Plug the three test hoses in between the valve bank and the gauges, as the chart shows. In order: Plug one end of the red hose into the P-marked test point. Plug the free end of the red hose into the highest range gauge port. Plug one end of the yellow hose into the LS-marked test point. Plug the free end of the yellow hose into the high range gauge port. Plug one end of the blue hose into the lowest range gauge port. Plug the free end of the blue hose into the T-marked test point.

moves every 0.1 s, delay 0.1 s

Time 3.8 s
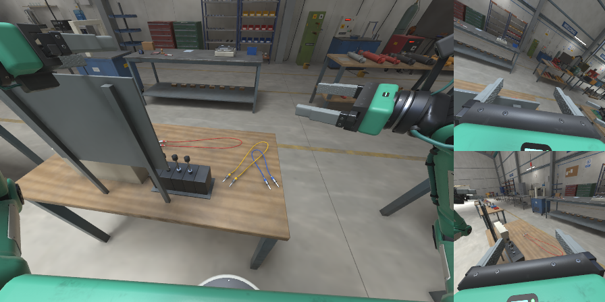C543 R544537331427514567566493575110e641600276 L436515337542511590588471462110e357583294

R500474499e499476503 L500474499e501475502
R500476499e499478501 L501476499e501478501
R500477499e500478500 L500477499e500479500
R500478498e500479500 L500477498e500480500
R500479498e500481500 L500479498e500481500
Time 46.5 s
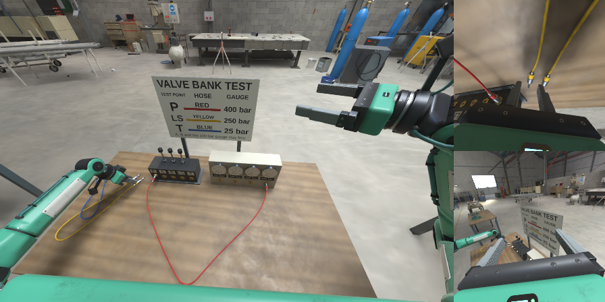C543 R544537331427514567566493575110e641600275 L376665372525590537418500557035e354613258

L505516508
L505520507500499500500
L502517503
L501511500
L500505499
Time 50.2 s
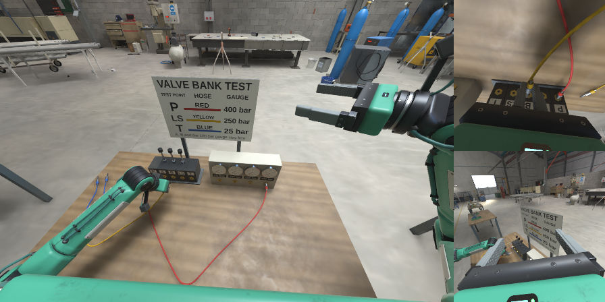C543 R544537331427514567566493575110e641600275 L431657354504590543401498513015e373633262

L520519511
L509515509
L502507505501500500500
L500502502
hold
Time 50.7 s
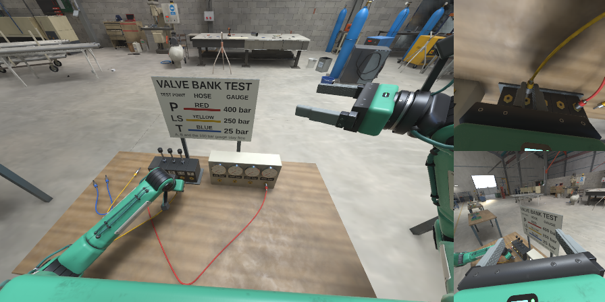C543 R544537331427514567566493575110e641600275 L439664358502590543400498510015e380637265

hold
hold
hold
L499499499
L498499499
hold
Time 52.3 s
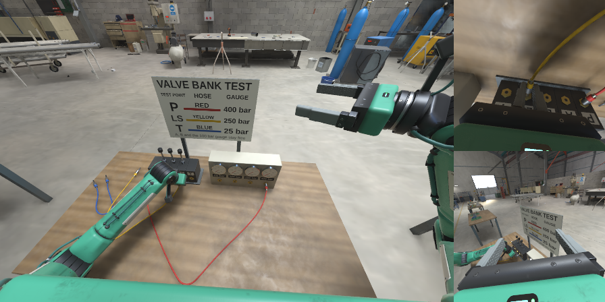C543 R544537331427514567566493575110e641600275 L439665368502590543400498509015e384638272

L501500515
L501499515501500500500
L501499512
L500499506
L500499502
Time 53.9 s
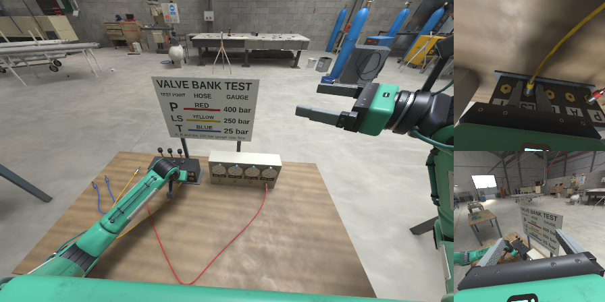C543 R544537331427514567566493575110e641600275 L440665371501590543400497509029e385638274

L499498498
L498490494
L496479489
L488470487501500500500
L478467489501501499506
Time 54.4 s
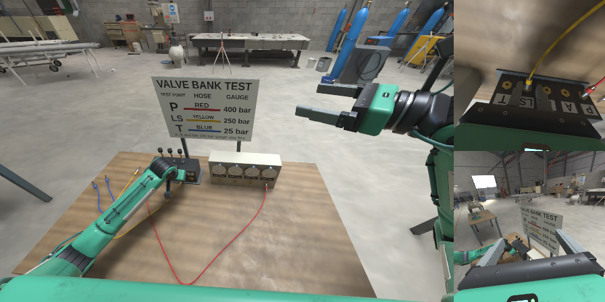C543 R544537331427514566566493575110e641600275 L437657367501590543400497509029e382636273

L465475496501501499500
L457489502
L451498506501500500500
L449499507502500500500
L448499508
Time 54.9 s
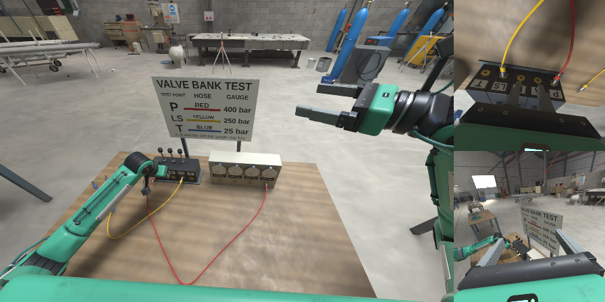C543 R544537331427514566566493575110e641600275 L416651369503589545400498510035e369628266

L448499509501500499500
L449499510502500499500
L450500511
L450501512502500500500
L451503514
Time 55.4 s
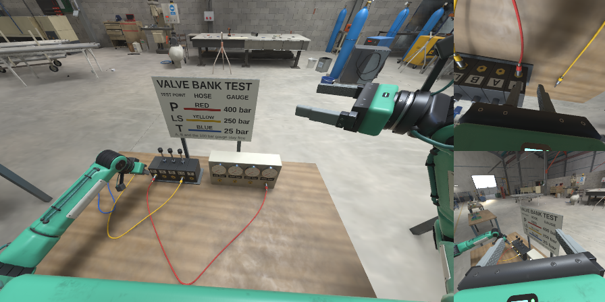C543 R544537331427514566566493575110e641600275 L389651375504588547401499510035e360620261

L452509517501500500500
L455517521502500499500
L462522523
L473525524
L486521520501500500500
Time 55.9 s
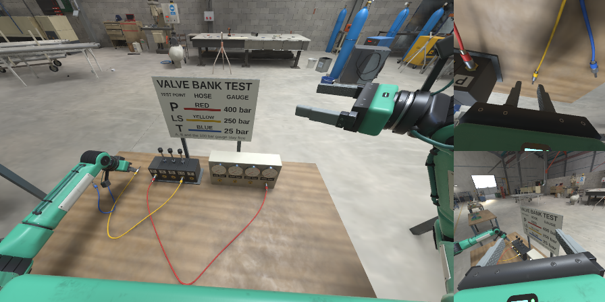C543 R544537331427514567566493575110e641600275 L368661386505587549401500510035e361619266

L495516514
L500508507
hold
hold
hold
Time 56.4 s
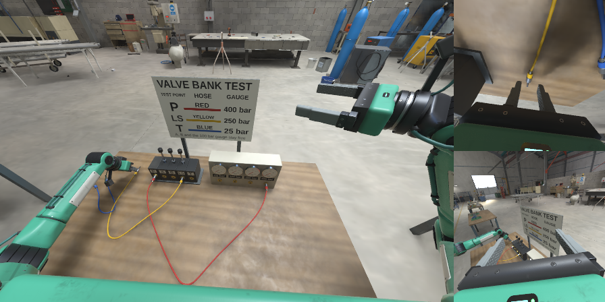C543 R544537331427514567566493575110e641600275 L366665390505587550401500510035e364620269

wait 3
L501499499
hold
L501499499
hold
hold
L501507503501500500500
L502515507
L502518506
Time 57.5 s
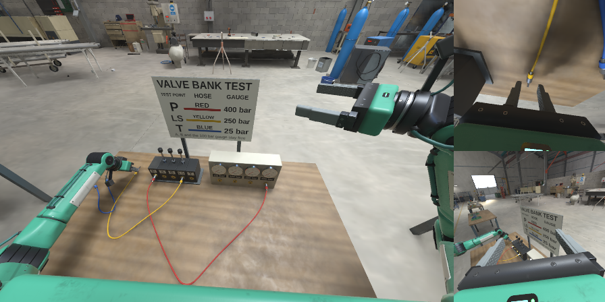C543 R544537331427514567566493575110e641600275 L367668391505586550401500510035e365622271

L500515504
L500510501
L501505499
hold
L500500499
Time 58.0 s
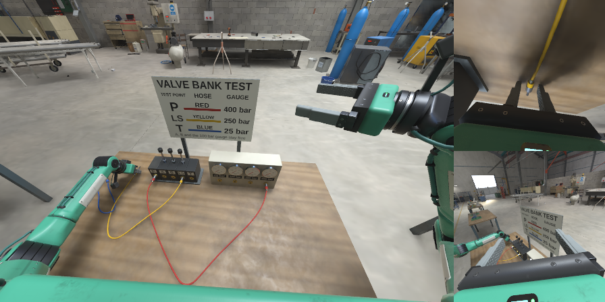C543 R544537331427514567566493575110e641600275 L367674393505586550401500510035e367624271

hold
L500499499501499500466
hold
L500499499500500500500
hold
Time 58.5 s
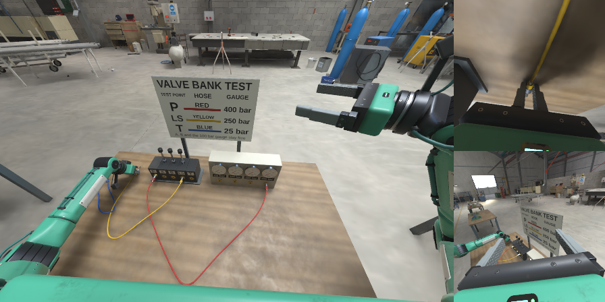C543 R544537331427514567566493575110e641600275 L367674393505586551400500509015e367624271

L501493499
L501483497
L500474496
L500470495
L500476496
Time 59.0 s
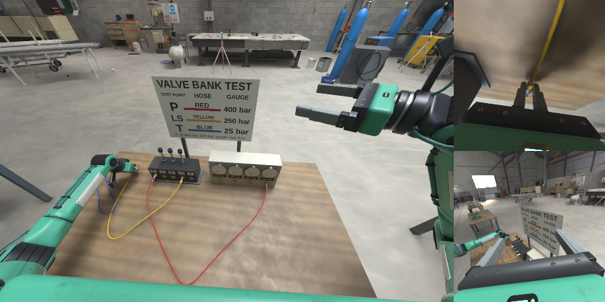C543 R544537331427514567566493575110e641600275 L367668392505586551400500510015e366622270

L500487498
hold
hold
hold
hold
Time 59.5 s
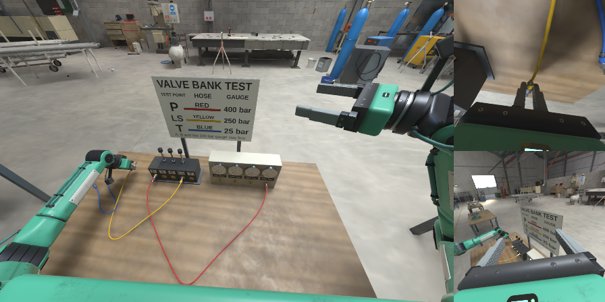C543 R544537331427514567566493575110e641600275 L367663391505586551400500510015e364620270

L500492493
L500485485
L502481472500500499500
L506481461500500498500
L513487454
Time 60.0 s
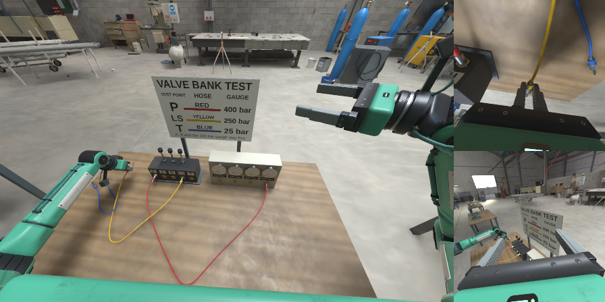C543 R544537331427514566566493575110e641600275 L368656381506586551400501509015e358617260

L522493451499500498500
L532498453499500498500e493498463
L539499457499500498500
L544500463499500498500
L548499468500500498500
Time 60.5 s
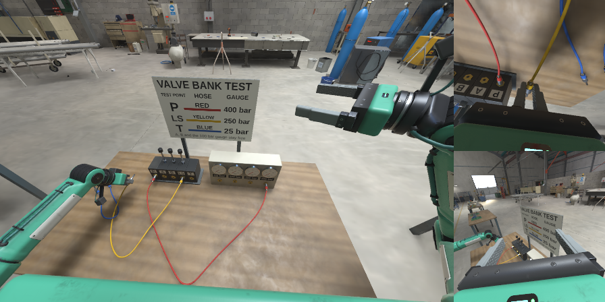C543 R544537331427514566566493575110e641601275 L382655361508586550401504509015e353615244

L551499473500500498500
L552499476
L554499479499500498500
L555499482
L555498485500500498500
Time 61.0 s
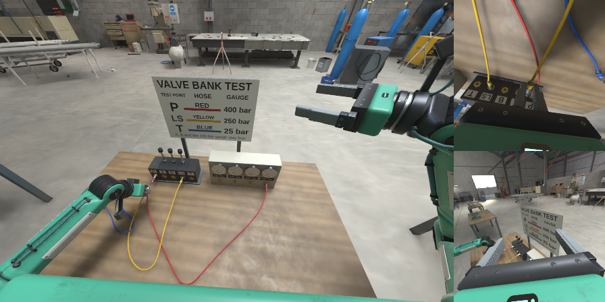C543 R544537331427514567566493575110e641600275 L411655347510586550401507509015e360624240

L556498487500500498500
L556499488500500498500
L557499490500500498500
L557499492500500498500
L557499493499500498500
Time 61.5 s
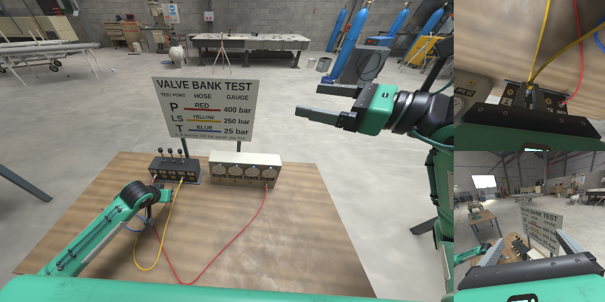C543 R544537331427514567566493575110e641600275 L441655342513586550401510509015e375638248

L557499494499501498500
L556499495500501498500
L556499497500500498500
L556499497500500498500
L557498499500500498500
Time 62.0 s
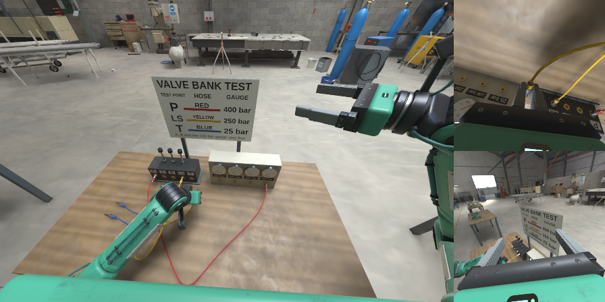C543 R544537331427514567566493575110e641600275 L467655340515586549401513509015e393648256

L557499500500500498500
L557498501500500498500
L556499502500500498500
L556499504500500498500
L555500505500500497500
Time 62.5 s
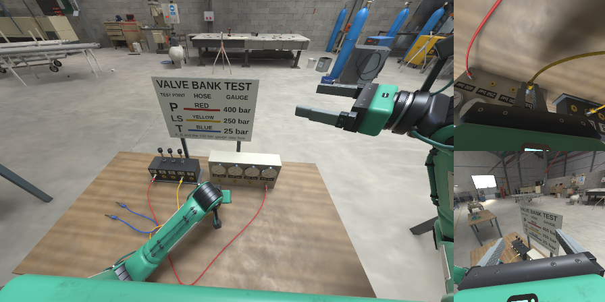C543 R544537331427514567566493575110e640600275 L500655341518586549402515509015e424655267

L555502507
L553507510500500498500e541496515
L546514512e534496513
L536520513500500498500e525496508
L522519511
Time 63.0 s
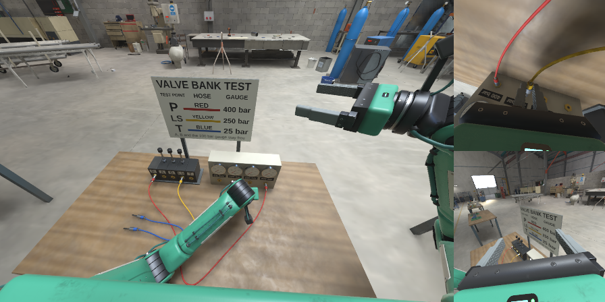C543 R544537331427514567566493575110e640600275 L523659346519585548402518509015e441653273

L511514509
L503508505
hold
hold
hold
hold
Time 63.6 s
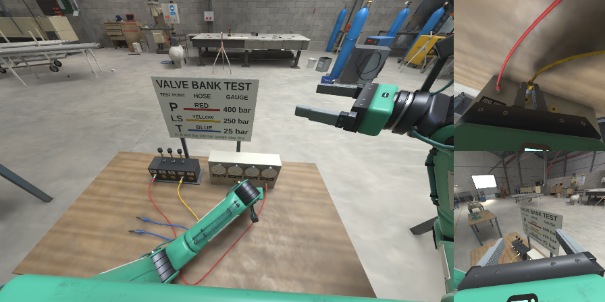C543 R544537331427513567566493575110e640600275 L528665349521585548402519509015e445653274

hold
L498499499
hold
L498499500
hold
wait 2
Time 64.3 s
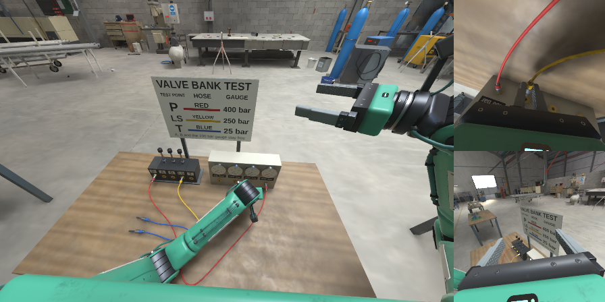C543 R544537331427514567566493575110e640600275 L528665349521585548402519509015e444653274

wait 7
L500498506
L500498512
L500499514
L500500511
L500499512
L500499513
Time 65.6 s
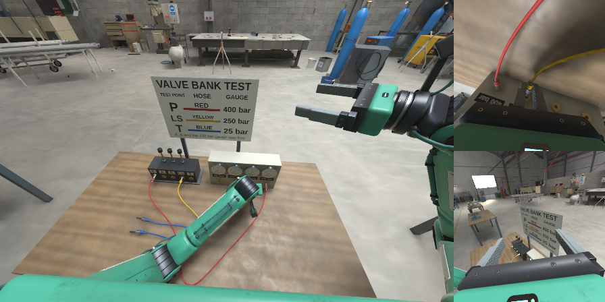C543 R544537331427514567566493575110e640600275 L528665355521585548402519509015e446651277

L501499515
L501499515
L501499515
L500499515
L500499512
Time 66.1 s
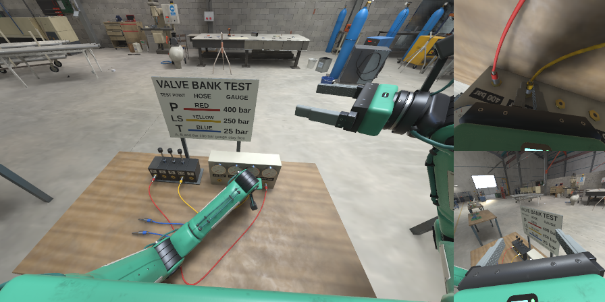C543 R544537331427513567566493575110e640600276 L529665362520586547402519508015e448649282

L500499506
L499499501502500500500
L499499498
L499498497
hold
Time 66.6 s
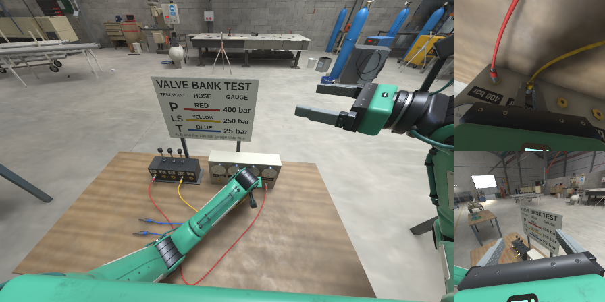C543 R544538331427514566566493575110e640600275 L529665362520585548402518509015e448649281

L499498497
hold
L499498497500500500515
L499498497500500500514
hold
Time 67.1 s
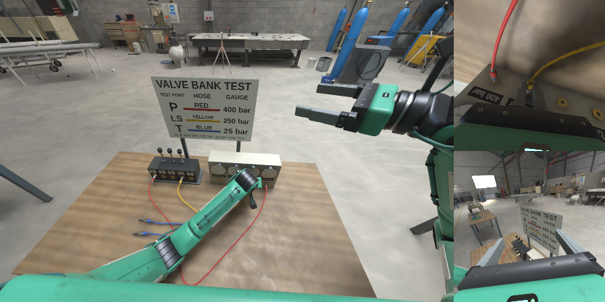C543 R544537331427514567566493575110e640600275 L529665362520585548402518509028e448649281

hold
L499498499
L497488493500499500500
L494476487500497500500e499500501
L485468482500493501500
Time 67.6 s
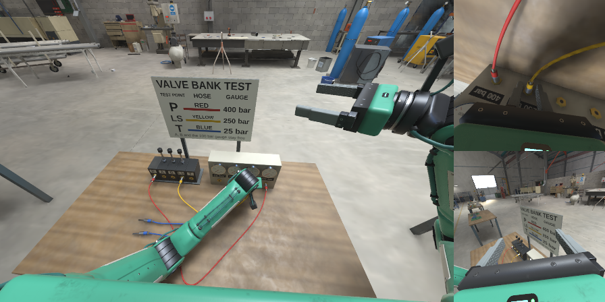C543 R544537331427514567566493575110e640600275 L528662360520585548402518508029e448649281

L474467481500488502506
L462477482499483502500
L453490483499481502500
L446498484499480503500
L444500483499480503500e480508483
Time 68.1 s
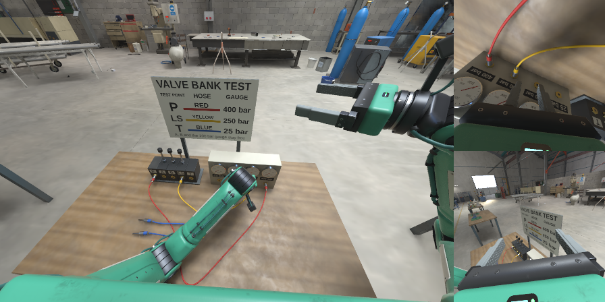C543 R544537331427513566566493575110e640600275 L511651351505586551403516483035e443652275

L444500483499480503500e479507484
L445500483499480503500e480506484
L444501483498479503500e482506483
L444501483498479502500e485506481
L444500484498480502500e504509468
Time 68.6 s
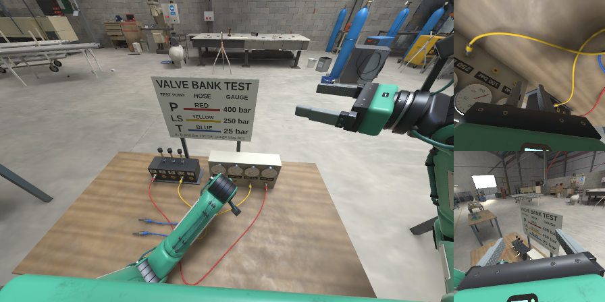C543 R544537331427513566566493575110e640600275 L483651343484587547414511450035e433656265

L445499484498480502500e524510457
L445500482498479503500e532507456
L444501481498479503500e529504464
L444501482497480502500e524502473
L444501483497480502500e521500481
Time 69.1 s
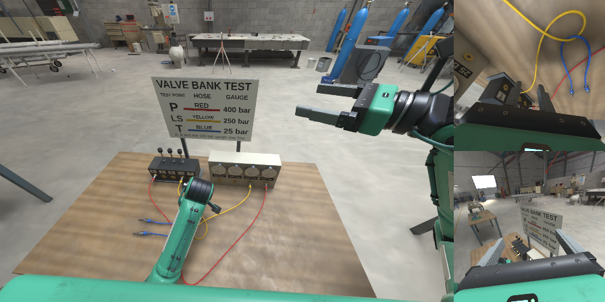C543 R544537331427513567566493575110e640600276 L455651335467588535437507423035e445659246

L444501483498480502500e516499487
L445505483498480502500e513499490
L445511483497480502500e517498491
L446519483497480502500e512498491
L452525484497481501500
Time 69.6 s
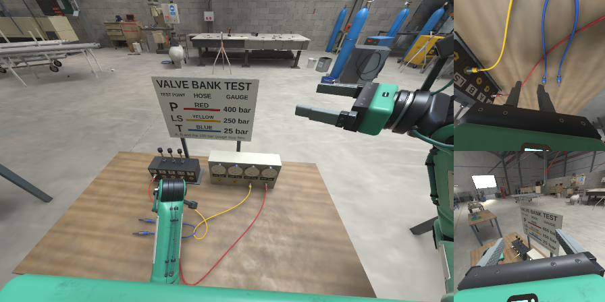C543 R544537331427514567566493575110e640600275 L427654327456588517468503405035e453658240

L459526487498483501500
L471522491499488501500
L482515494499493501500
L492508496
hold
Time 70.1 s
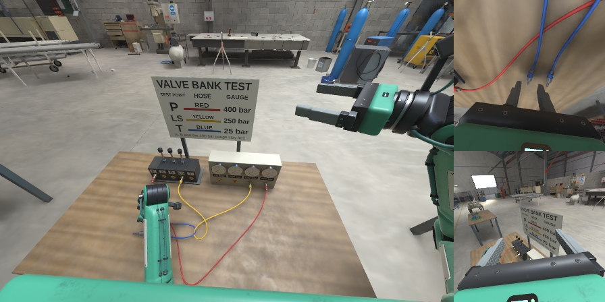C543 R544537331427514567566493575110e640600275 L412665323453588505489499401035e452659238

hold
hold
L495509501500501499500
L491518502500501498500
L492521501500501498500
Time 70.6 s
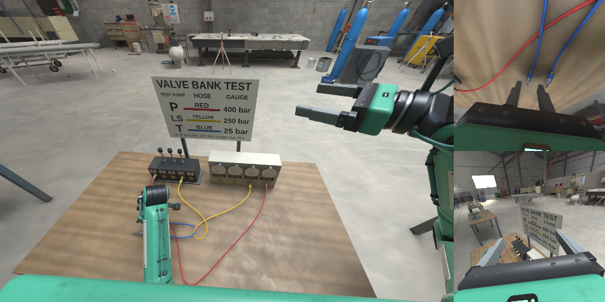C543 R544537331427513567566493575110e640600275 L411667323454589505488499401035e451659237

L495518501
L498513500
L499507499
L500503499
hold
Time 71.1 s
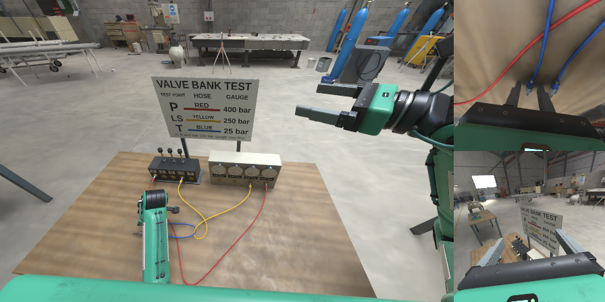C543 R544537331427514567566493575110e640600275 L409675323455589505488500401035e451659235

hold
L499499499500500500466
Le496501500
hold
hold
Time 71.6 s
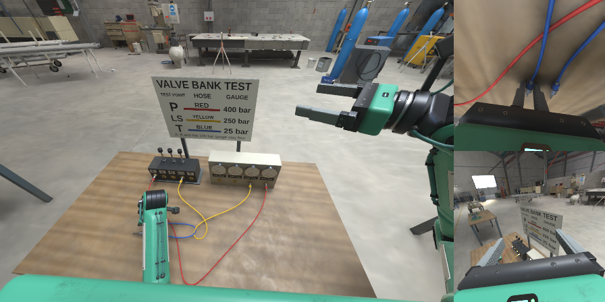C543 R544537331427514567566493575110e640600275 L409675323455589505488499401015e450659234

L500498500
L501490500
L502480499
L503473499
L503472499
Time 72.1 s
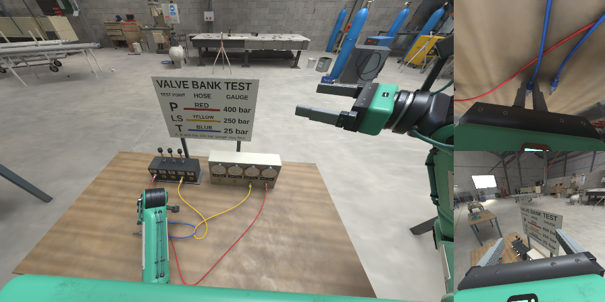C543 R544537331427514567566493575110e640600275 L410669323455589505488500401014e451659237

L501482499
hold
hold
L499499499
L499499499
L500498499
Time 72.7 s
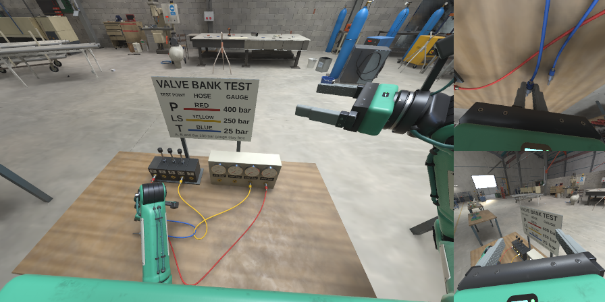C543 R544537331427514567566493575110e640600275 L411663323455589505488499401014e451659240

L503493500501503500500
L508486502501507500500
L515480503501513500500e494501502
L523479505501517500500e494501500
L529486507501519499500e497500496
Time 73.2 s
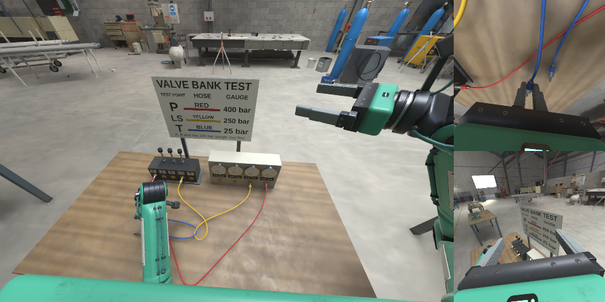C543 R544537331427513567566493575110e640600275 L416657324455589512475501403014e450659239

L533494508501519499500e500500493
L535499508502520499500
L535500509502520499500
L535500509502520499500
L535500509501520499500
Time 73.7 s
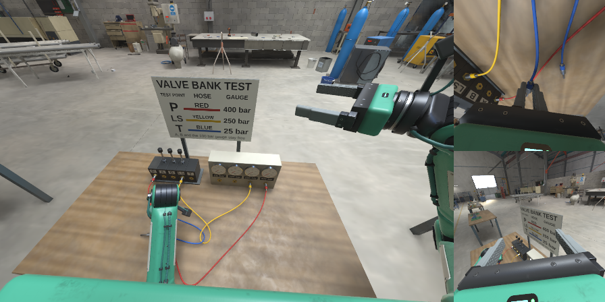C543 R544537331427513567566493575110e640600275 L433655329463588529443503418014e450659236

L535500509501520499500
L534500510502519499500
L534500510502519499500e495501503
L535499511502520498500
L535499511501520498500
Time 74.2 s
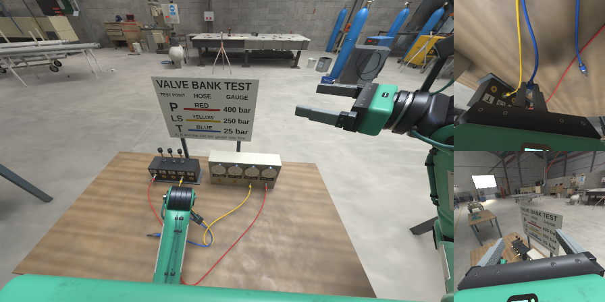C543 R544537331427513567566493575110e640600275 L452655334476588542418505443014e448659236

L535500511501520498500
L534500512501520499500
L533499513501520499500
L533499514501520498500
L533500514501519498500
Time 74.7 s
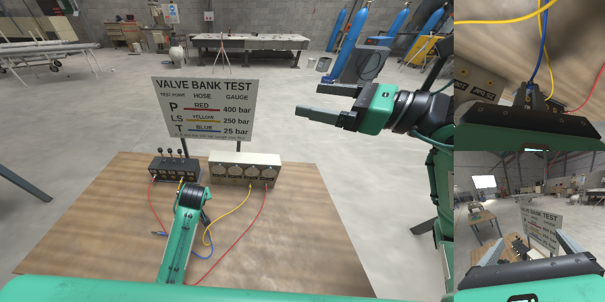C543 R544537331427514567566493575110e640600275 L470655341494587548403507475014e448659242

L532503516501519498500
L530507517501518498500
L524514518501515498500
L518519517501511498500
L510519513501506499500
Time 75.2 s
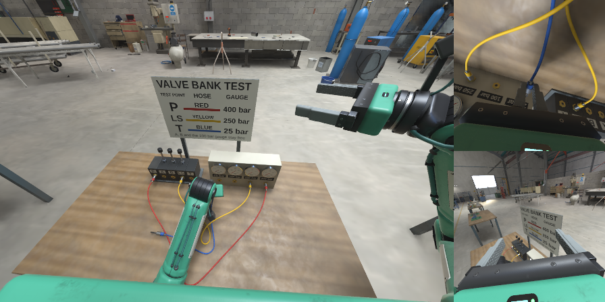C543 R544537331427514567566493575110e640600275 L486659350511587549401509506014e447659249

L504514508
L500507504
L499502501
hold
hold
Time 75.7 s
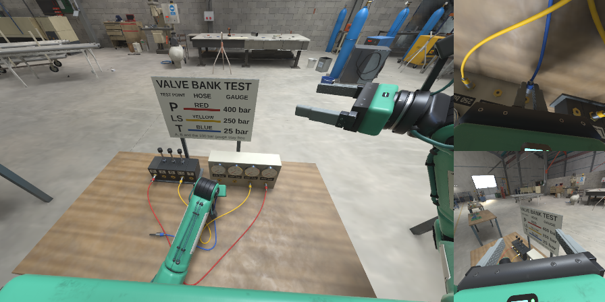C543 R544537331427513567566493575110e640600275 L488665353513586549401510509014e446659250

hold
hold
hold
hold
hold
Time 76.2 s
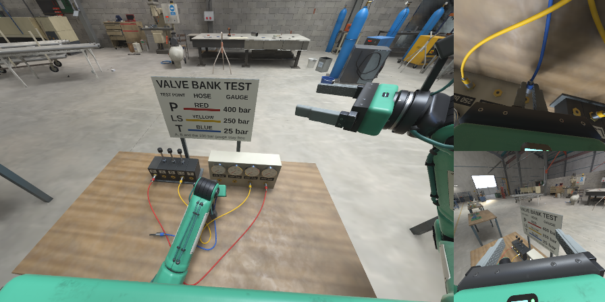C543 R544537331427514567566493575110e640600275 L488665353513586549401510509014e446659250

hold
hold
hold
L500499506500501500500
L501499513
